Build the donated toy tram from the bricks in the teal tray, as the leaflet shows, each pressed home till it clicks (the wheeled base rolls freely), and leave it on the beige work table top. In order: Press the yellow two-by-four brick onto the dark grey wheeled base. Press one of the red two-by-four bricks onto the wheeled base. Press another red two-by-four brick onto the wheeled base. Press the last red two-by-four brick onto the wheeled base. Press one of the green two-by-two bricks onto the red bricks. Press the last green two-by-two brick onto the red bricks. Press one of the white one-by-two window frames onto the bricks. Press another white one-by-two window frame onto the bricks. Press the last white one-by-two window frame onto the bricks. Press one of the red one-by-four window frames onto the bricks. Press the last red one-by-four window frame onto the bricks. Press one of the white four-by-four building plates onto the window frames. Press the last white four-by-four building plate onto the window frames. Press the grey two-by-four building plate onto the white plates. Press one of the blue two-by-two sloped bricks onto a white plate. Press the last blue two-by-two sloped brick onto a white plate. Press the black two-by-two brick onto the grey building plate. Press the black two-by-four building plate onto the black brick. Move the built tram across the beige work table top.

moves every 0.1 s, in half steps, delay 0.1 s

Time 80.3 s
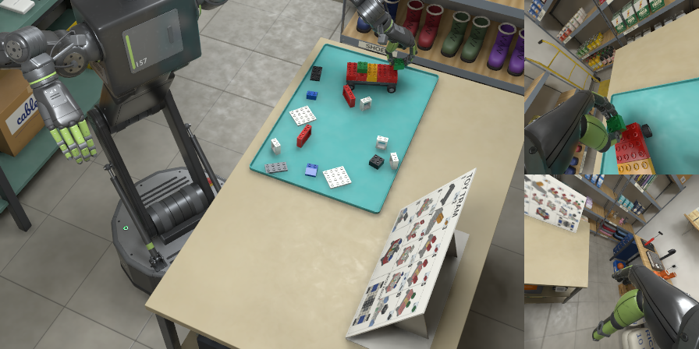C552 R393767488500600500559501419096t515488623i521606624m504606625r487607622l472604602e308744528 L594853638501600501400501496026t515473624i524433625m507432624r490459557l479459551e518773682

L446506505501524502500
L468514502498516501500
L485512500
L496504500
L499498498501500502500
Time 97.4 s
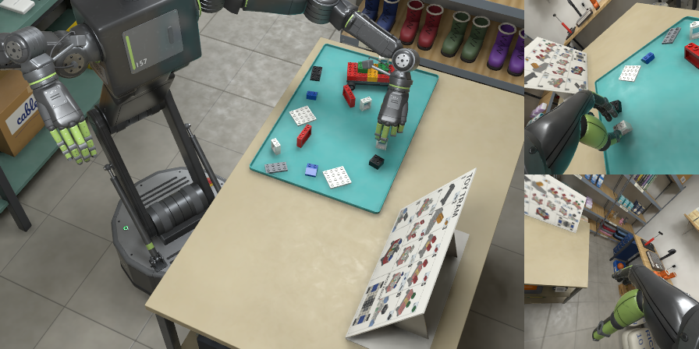C552 R393767488500600500559501419096t515488623i521606624m504606625r487607622l472604602e308744528 L577861570500600500534500594023t515472624i524434625m506434625r490460566l479461559e533797638

hold
hold
L499496503
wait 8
L496500502
hold
hold
hold
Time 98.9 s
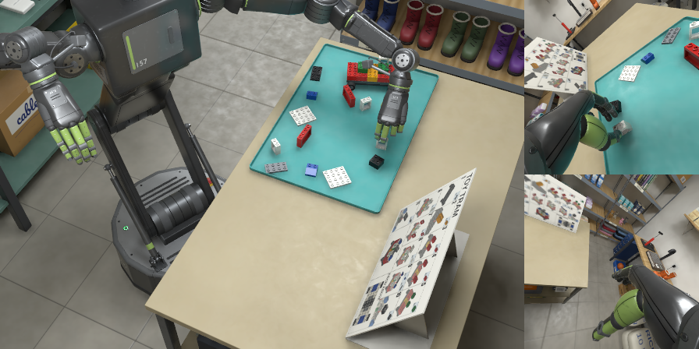C552 R393767488500600500559501419096t515488623i521606624m504606625r487607622l472604602e308744528 L577861570500600500534500594023t515472624i524434625m506434625r490460566l479461559e533797639

L499508503500498500500
L499520503
L498524501500498500500
L500520500t500495500i500505500m500505500
L498512501
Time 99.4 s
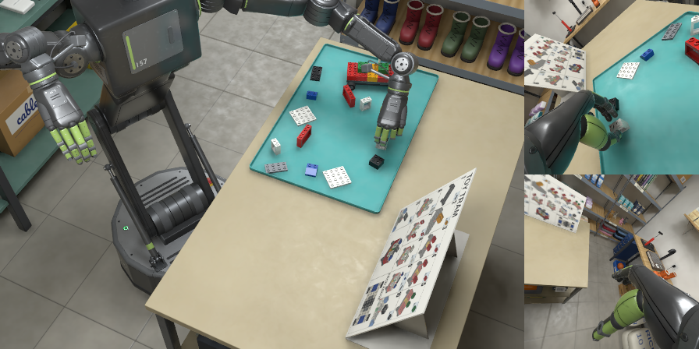C552 R393767488500600500559501419096t515488623i521606624m504606625r487607622l472604602e308744528 L577865570500600501532500595023t515472624i524434625m506434625r490460566l479461559e532798638

L498504501t500495500i500505500m500505500
Lt500496500i500505500m500506500
Lt500501500i500505500
Lt500496499i500502499m500502499
L498496501t501487496i499503498m499504497r500500498l500500499
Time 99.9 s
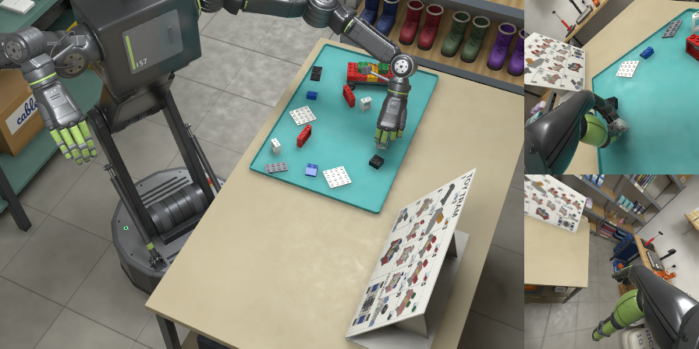C552 R393767488500600500559501419096t515488623i521606624m504606625r487607622l472604602e308744528 L577866570500600500532500595013t515470625i524441626m507441626r490460566l479461559e532799637

L498494501t502479493i498506497m499506496r500500497l500500497
L500490504t502479493i498508497m499508496
L501482523499498498500i498510497m500509496r500500497
L503474544499496498500r500500497l501499498
L505470569498492501500l501499498
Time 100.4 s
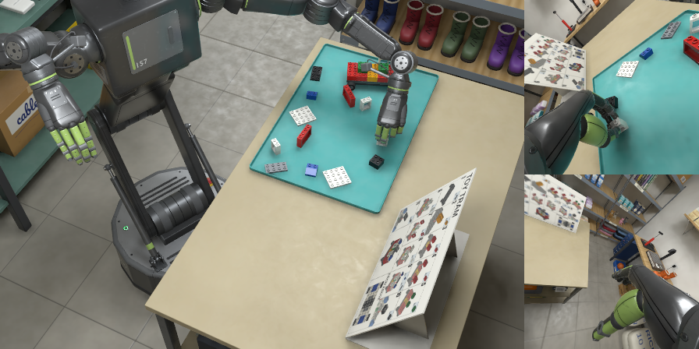C552 R393767488500600501559501419096t515488623i521606624m504606625r487607622l472604602e308744528 L577864573501600500531499595011t515466624i523440625m506441625r490460562l479461556e532798640

L505470586498492501500r500500497l501499498
L507470596500490500500l500500498
L507470595501490502500r500499497l500500498
L508470594501490502500
L508468592500492500500l500499498
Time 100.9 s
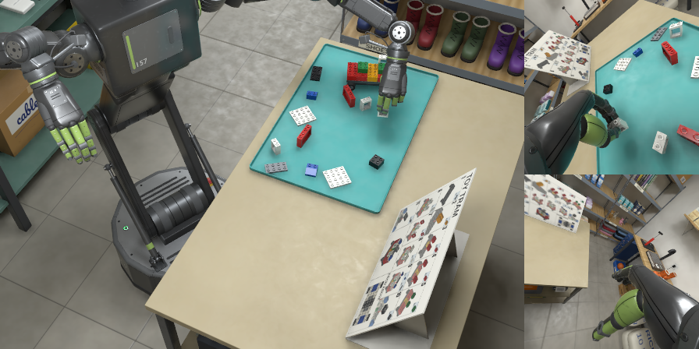C552 R393767488500600500559501419096t515488623i521606624m504606625r487607622l472604602e308744528 L580856596500600500523500597010t515466624i523440625m507441625r491459558l479460553e530792659

L507468595500492500500r499499498
L507468595500490500500
L507468595500490500500
L507472590500492500500r500498499
L506484578500492500500
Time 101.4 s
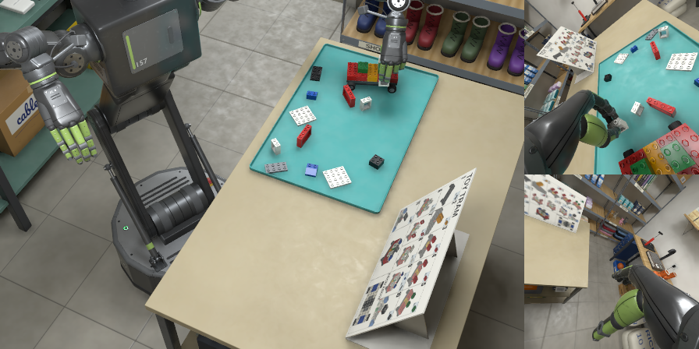C552 R393767488500600500559501419096t515488623i521606624m504606625r487607622l472604602e308744528 L583849622500600500515500599010t515466624i523440625m507441625r490458556l478459551e524783673

L504498557
L501510530501498502500
L499514509
L497510499
L498502501502500499500
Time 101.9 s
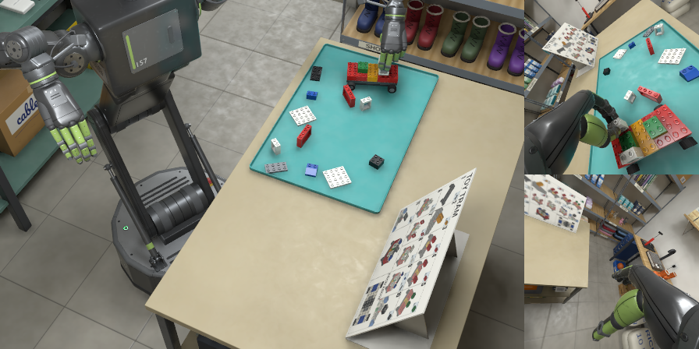C552 R393767488500600500559501419096t515488623i521606624m504606625r487607622l472604602e308744528 L584850632499600500512501599010t515466624i523440625m507441625r490457556l478459551e522780676

hold
hold
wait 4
L499496498
L498496496
hold
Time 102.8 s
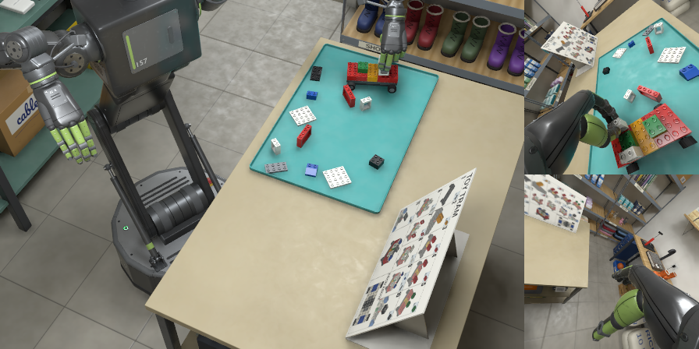C552 R393767488500600500559501419096t515488623i521606624m504606625r487607622l472604602e308744528 L584850632500600500512500599010t515466624i523440625m507441625r490457556l478459551e522780676

hold
hold
L501504502502502504500t501482493
L502510504505504507500
L499510503
L499506503
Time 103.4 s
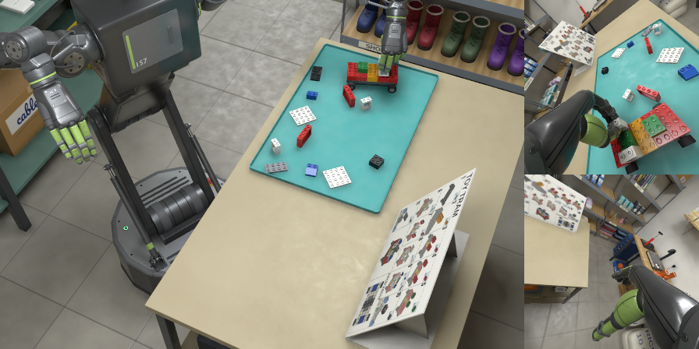C552 R393767488500600500559501419096t515488623i521606624m504606625r487607622l472604602e308744528 L584851632497600502513499599010t515466624i523440625m507441625r490457556l478459551e524782674

L497504503
L496504502498500501500
L498502501
hold
hold
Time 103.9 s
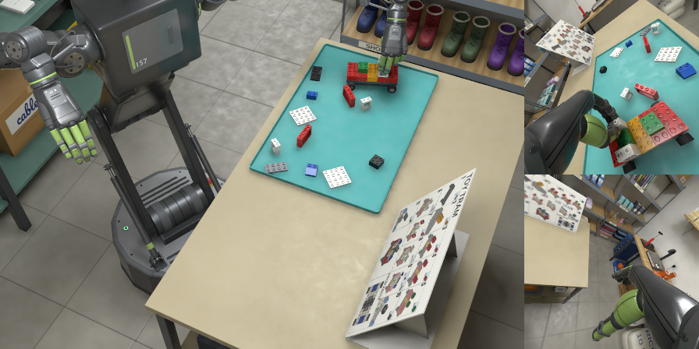C552 R393767488500600500559501419096t515488623i521606624m504606625r487607622l472604602e308744528 L584853633496600501513499599010t515466624i523440625m507441625r490457556l478459551e524783673

L499504503496500500500
L498508505490500502500t502476490i499513495m499512494
L498512505492500501500t502475490m499513494
L499514503496500500500
hold
